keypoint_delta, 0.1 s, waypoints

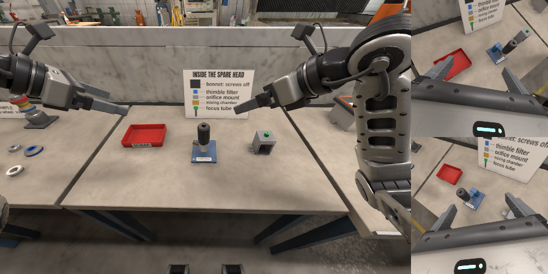R 127 188 320, -49 68 55, 77 3 64, 110. L -242 186 317, 51 67 54, 72 0 -69, 110. Base. Head 0 45. Camera 454, 0 71 71, 100 0 0

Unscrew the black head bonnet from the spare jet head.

R455500504533501558548535455 L500501500 B500500500 E500499
